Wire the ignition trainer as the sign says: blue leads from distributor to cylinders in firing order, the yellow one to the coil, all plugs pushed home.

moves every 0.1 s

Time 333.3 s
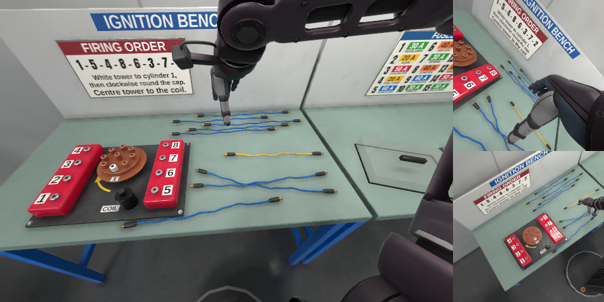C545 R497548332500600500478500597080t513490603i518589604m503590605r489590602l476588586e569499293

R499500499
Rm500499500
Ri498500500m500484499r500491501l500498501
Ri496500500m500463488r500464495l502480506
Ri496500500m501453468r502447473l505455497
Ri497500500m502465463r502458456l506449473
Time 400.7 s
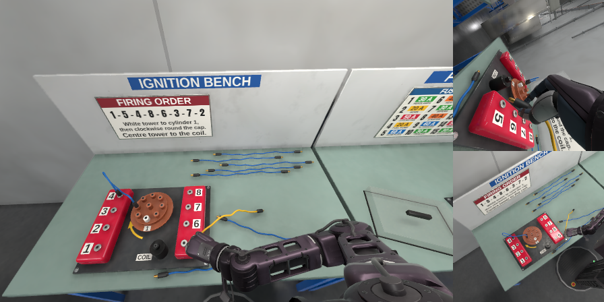C545 R473646293473584546408464513004t514527604i513551605m506537552r491536547l482535543e574608283

R465495498513487492500e464503523
R464497499513487492500
R463498501513487491500
R463500502513486491500
R463502503513487491500t500513496i502488496
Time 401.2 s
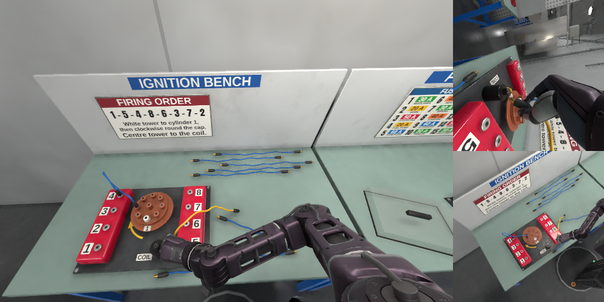C545 R456645293473576559404478485004t514527604i513551605m506537552r491536547l482535543e555608294

R463504504513487491500t500515494i502485494
R463507505513487491500t501518493i503483493e458489518
R464510506512487491500t501520492i504481492
R471513505510490493500t501522491i504479490
R479514504507493495500t501522490i501477489
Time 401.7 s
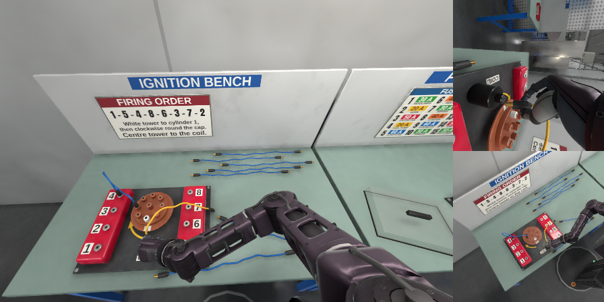C545 R440649296471568568407496464002t511529604i519550605m506537552r491536547l482535543e536604301

R490510501504496497500t505523490i497477489
R496504500t506520492i500480491
Rt505513496i501488496
Rt502511497i500490497
hold
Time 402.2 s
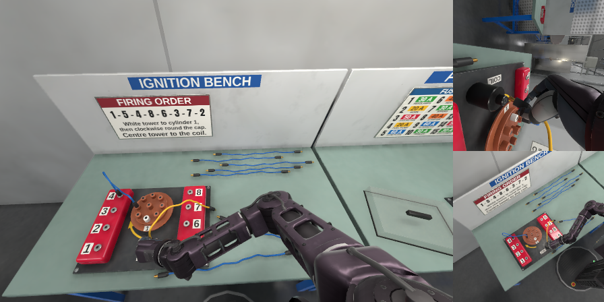C545 R438651296470567568408498461004t515528604i513551605m506537552r491536547l482535543e532604301

hold
hold
hold
hold
R500502499507500500500
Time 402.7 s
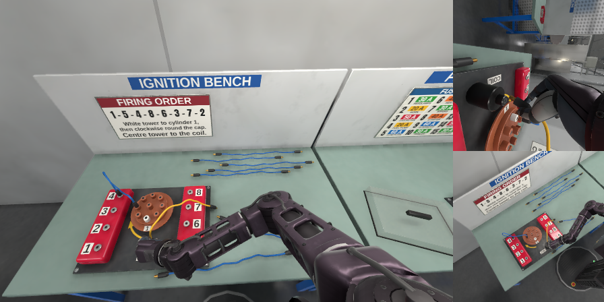C545 R438651297470566569408498461004t515528604i513551605m506537552r491536547l482535543e532604301

R500503498514500501500
R500503496518500501500
R501503496519500501500t499510496
R501503497519500501500
R500502498518500502500e497508490
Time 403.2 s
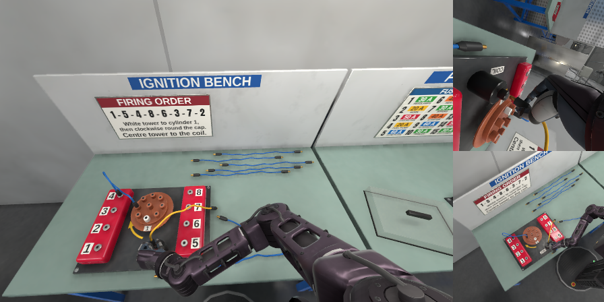C545 R439652296469543585408508462004t516528604i513551605m506537552r491536547l482535543e532610295

R500502498512500501500
hold
hold
Rt498510497i502489496
hold
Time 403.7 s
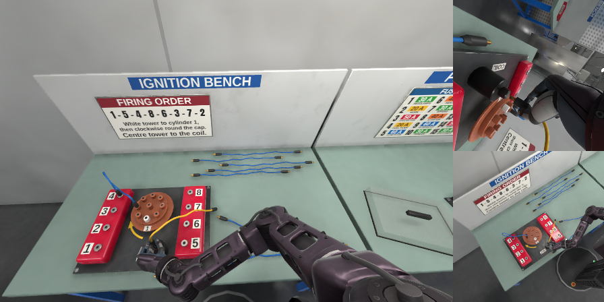C545 R439652296469536588408510463004t515528604i513551605m506537552r491536547l482535543e531611293

hold
R498500500497500497500
R498500501495500494500
R498499501493500492500
R498500501493500492500
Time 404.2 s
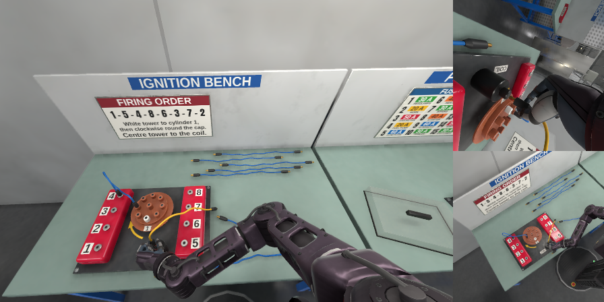C545 R439652296472544585409515462004t515527604i513551605m506537552r491536547l482535543e530609295

R498501500495500494500
R498502500
R499503499
R500503499
R500503499t497511497
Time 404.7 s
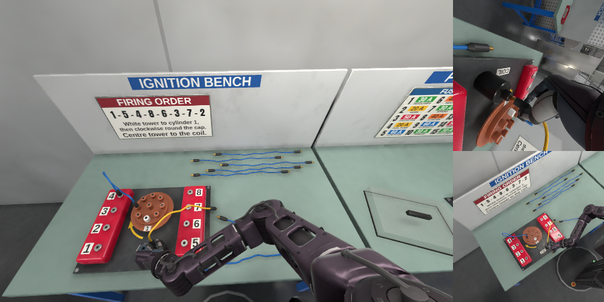C545 R438653296473548584409517462004t515527604i513551605m506537552r491536547l482535543e528608296

R500503500
hold
Rt499513496i502486495
R500501500t500515495i503484494
Rt500518493i503481492
Rt501520492i504479491
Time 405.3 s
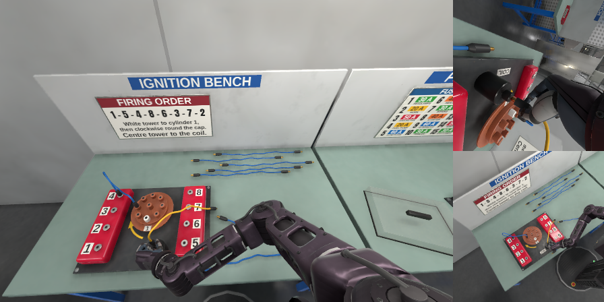C545 R438654296473548584409517462003t513528604i513551605m506537552r491536547l482535543e528608296

R500502500t502529486i506471484m500500501
R501505500t502530485i506470483
R502508500i507469483
R503510501t503530485
R503509501
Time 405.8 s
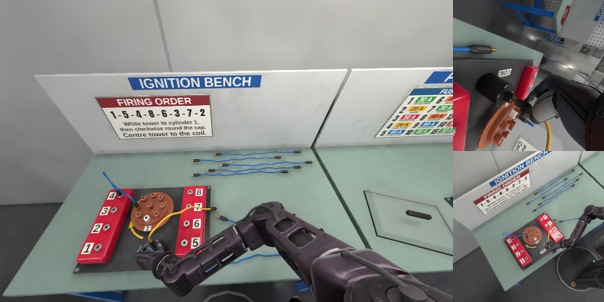C545 R439656296473547584409516461002t513529604i513551605m506537553r491536547l482535543e529609296

hold
hold
R502505502
hold
Rt503523490i505475488
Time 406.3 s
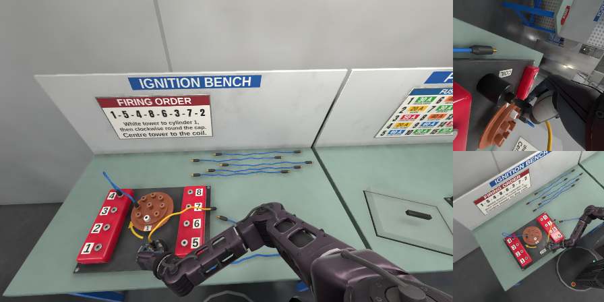C545 R438656296473547584409516461002t512529604i513551605m506537553r491536547l482535543e529609295

R501503501t501508497i501491497
R499501500t500499500i500501500
Rt500497500i500502500
R499499500499500500500
R499495500496503503500
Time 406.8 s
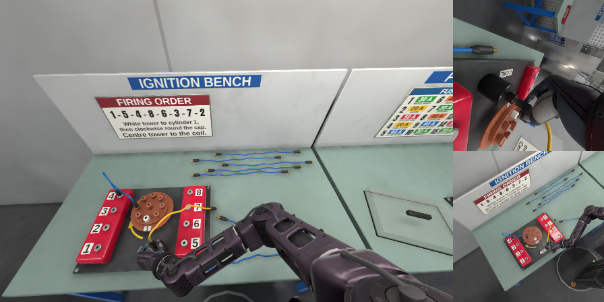C545 R438656296473548584409517462007t512526604i513554605m506537553r491536547l482535543e528609295

R499491499491505507500
R499489499489507509500t500501500i500499500
R500489500489507508500e507501500
R500492500493505505500
Rt500499500m500500502r500500501l500500501
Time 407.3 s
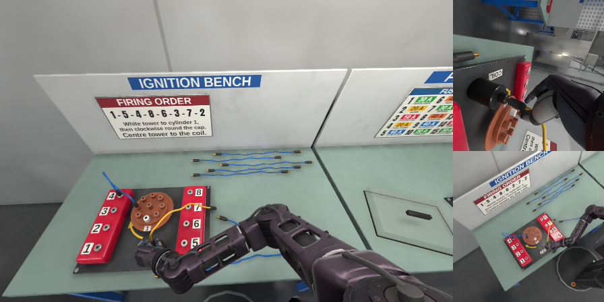C545 R439652296475558578405501469006t512527604i513553605m506537553r491536547l482535543e531610295

Rr500499504
R499500500500500500500m500499506r501497504l501498504
Rm500499503r500498505l500499503
Rr500500503l501499504
R500499500m500500502r500500503l500499503
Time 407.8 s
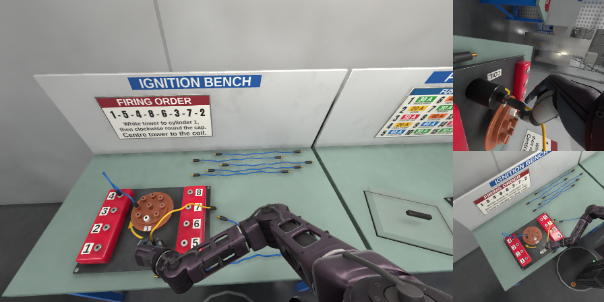C545 R438652296475558578405500470007t512525604i513553605m506536558r491534552l482533547e531610295

Rt501504500i501495500m499500505r500500503l501499503
R500501501
R500503500i500495500
R500504500t500503500i500495500
R500504499501500500500i500496498
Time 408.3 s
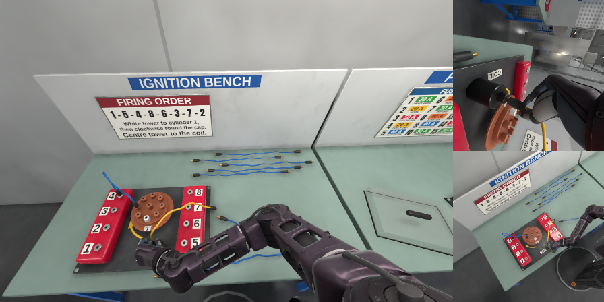C545 R439652296475558578405500470002t512528604i513549606m505536562r491534555l482532550e532610295

R500503499503500498500t502508497i502491496m500500498r500500498l500501499
R500503499504500498500t503514495i503486494m501500497l500500498
R499503499r500500497l501500498
Rt502513496m500500497l501500498
R500503499t501507498i500492497m500500497r500500498l501500498
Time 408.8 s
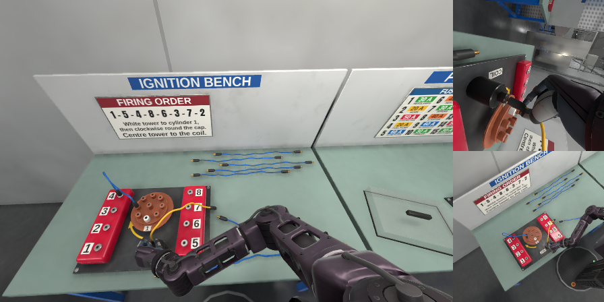C545 R438652296476555580405502470000t512529604i515548605m506536559r492534553l483533548e531611294

Rt502506498i500493498r500500498l500500498
Rt502506498m500500498
R500501500t502504499i501496499m500500501r500501500l500501500
R500500500t502500500i500501500m500499503r500500502l500500503
R499499500t501497500i499505500m500500504r500499503
R499499500499500499500i499505500m500500504l500499502
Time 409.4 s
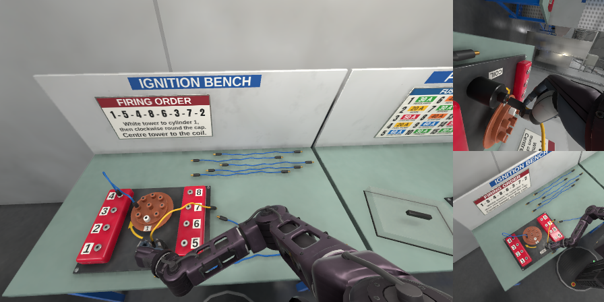C545 R439652296476555580405502470003t512527604i513550605m506536560r492534553l482533548e531610294

R500499500498500500500t501497501i499505500m500500502r500500502l500500502
R501499501496500502500i500502500m500500502
Rt500499500
Rr500500501
Rt500501500
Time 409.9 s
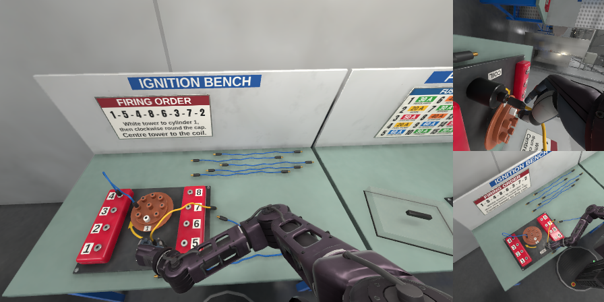C545 R439652296475558578405500470007t513525605i513554605m506536563r492533555l482533550e532610294

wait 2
R499499501
R499498502t500506500i500495500
R499499502
R499502501t500506500i501495500
R500504500t500502500i501495500
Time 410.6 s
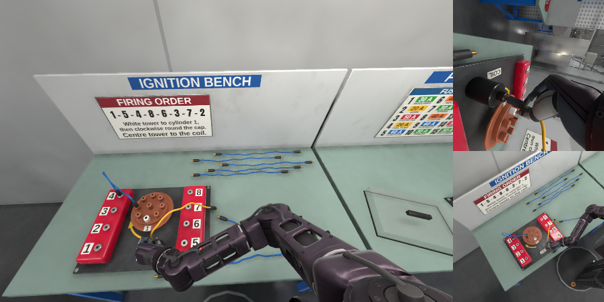C545 R439652297475558578405500470001t512530605i513550606m506536563r492533555l482533550e532610295

R500504499t501505498i501495498m500500499
R500504498504500498500t502511496i501490496m500500498r500501498l500500498
R499504497507500497500t503516494i502485494m500500497r500500497l501500498
R499504497i503485494m500500497
Rm500500497r500500498l501500498
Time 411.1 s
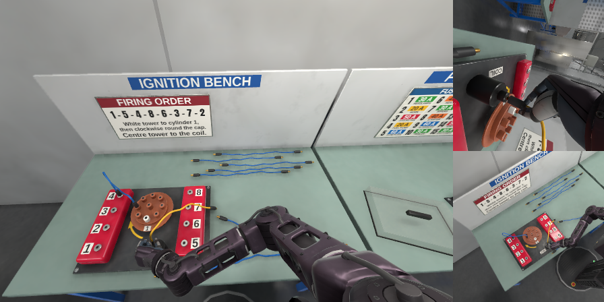C545 R438652297476553581405503470000t511531604i513549605m506536560r492533553l483533548e531611293

R500503499501500499500t503515494m500500497r500500498
Rr500500498l500500498
Rm500500497r500500498l500500498
hold
R501505500500500500500t504523490i504477489m500500497r500501498l500501498
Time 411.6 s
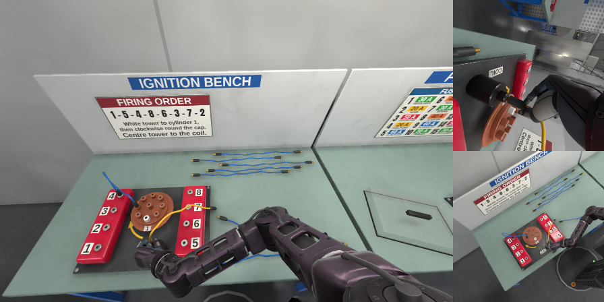C545 R438652297476552582405504470000t511531604i514549605m506537556r492533550l482533545e531611293

R502508500501500501500t505531483i505470482
R504512500502500501500t506532483i506469482m500501498r500501498
R505516500l500501499e503504495
R505518501e503503496
R505517503i507468481r499501499l500501499e502503497
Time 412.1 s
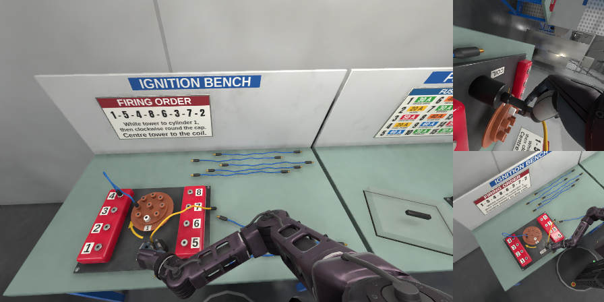C545 R439654297474549583405501469000t508532604i513550606m506538553r492535548l482535543e531612292

R503512502e501502498
R501509501499501498500e499501500
R500505501t508528486i506470484
R499501500t506514494i503484493m500500503r500499502l501499503
R499500500t504497500i500500499m500498505r500499506l501498506
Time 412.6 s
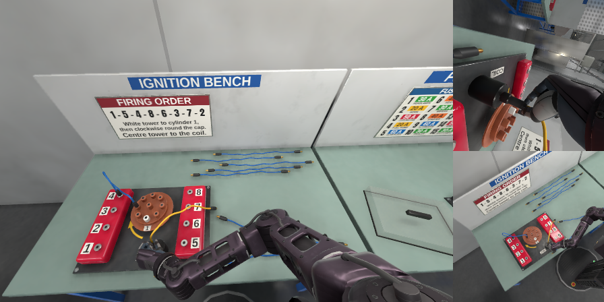C545 R438653296475550583405502470000t510531604i513549605m506537555r491535549l482534545e531612292

Rt503491501i500507500m500499505r500499504l500499504
Rt502490500i499508500
Rt502491500i499507500m500500502r500500502l500500501
Rt500497500i499502500
R501499498499501500500t500497500i500503500m499500502l500500501
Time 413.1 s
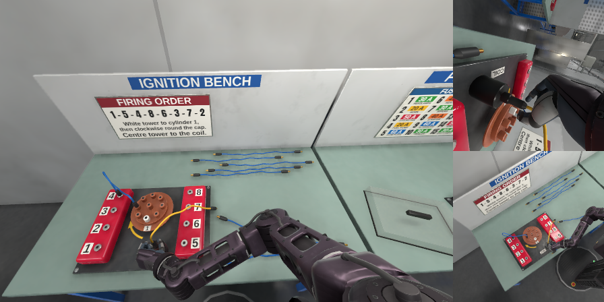C545 R439654296475550583405503470013t513521604i512557605m506536559r491534554l482533548e531612292

R508492491496504501500r500500502l500500501
R517485485493508503500m500500502
R524483487490512504500m500500502
R529487495488515505500l501500501
R532492503487516506500e527504493
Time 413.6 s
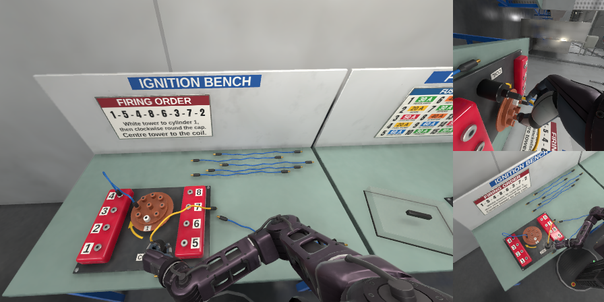C545 R449648292486561578401493487016t513519604i513560605m505536562r491534555l482533550e538614289

R534496508488516506500e530502495
R538499513488516507500e535499495
R542502516488516507500e540497494
R547504520489517507500e545493494
R550505522489517507500e547489493
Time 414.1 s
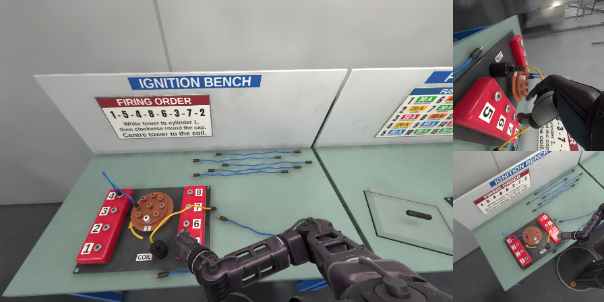C545 R470649299498575566403482517016t513519604i513560605m505536562r491534555l482533550e556614287

R553505523489517507500e549485493
R555505523489517507500e549481492
R556504521489517506500e547478491
R556502519490517505500e545476490
R556501516489518505500e542473489
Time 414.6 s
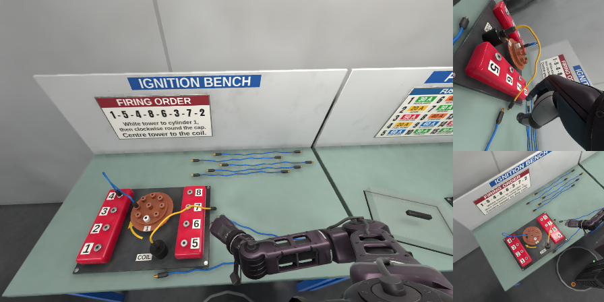C545 R498651309506587550415478547016t513519604i513560605m505536562r491534555l482533550e579604283

R556499515489518504500e539471489
R554498512489518504500e536469489
R553498511489518504500e533467489
R551497511489518505500
R550498511489517505500
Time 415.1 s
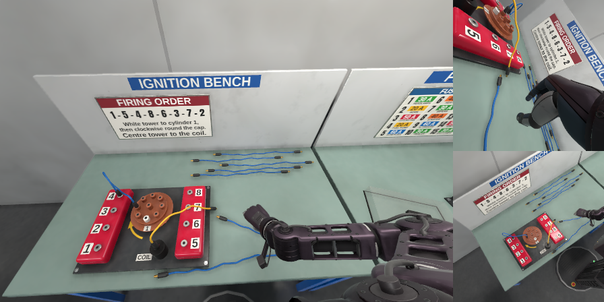C545 R525650315510595529435484574016t513519604i513560605m505536562r491534555l482533550e597589277

R550499511488517505500
R550501511488517505500
R550501512488517505500
R551503513488516505500
R552504514490514505500
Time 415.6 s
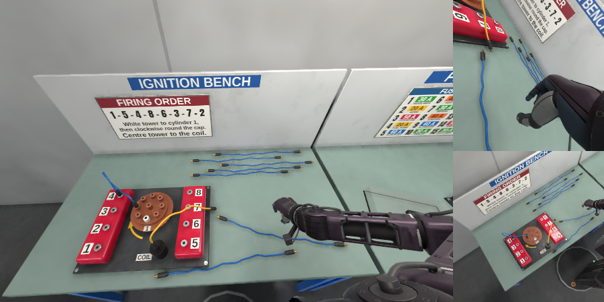C545 R547651319507599509457495590016t513519604i513560605m505536562r491534555l482533550e607572272

R549505513492511505500
R532503508496507503500
R513501503
hold
R498500499500500499500
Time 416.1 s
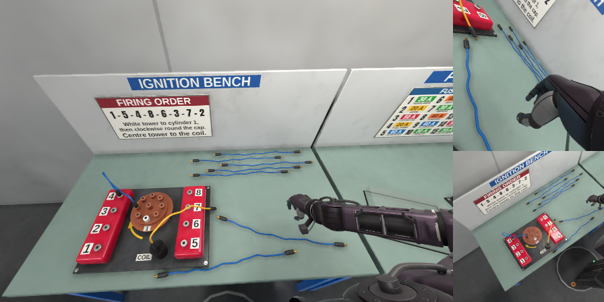C545 R561653323503600501467500594016t513519604i513560605m505536562r491534555l482533550e609566270

hold
hold
B501502503
R499499500 B506507513
B512515528
